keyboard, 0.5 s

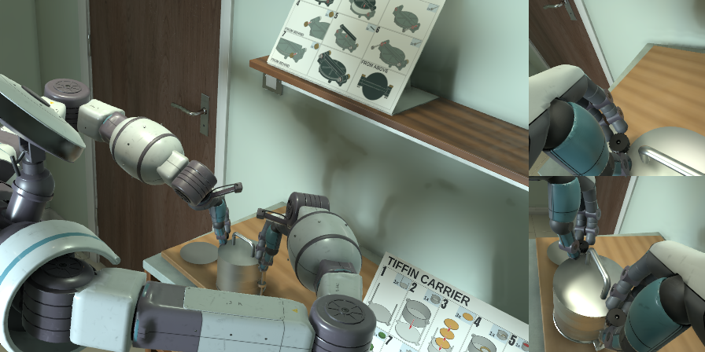R 73 1083 1610, -26 97 -1, -4 1 100, 22, tips 22 37 153, 34 80 155, 9 80 154. L -40 1082 1718, 26 97 1, 8 -1 -100, 26, tips 21 -35 153, 34 -81 154, 9 -81 154. Base. Camera 2075, 3 47 88, 100 -7 0

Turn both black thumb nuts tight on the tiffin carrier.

R> f1 s1 e24 x20 thumb 2 18 -7 index -2 -7 -3 middle -1 -7 -3 L> w2 e39 x21 thumb 0 -8 -2 index -1 5 -1 middle 0 5 -1
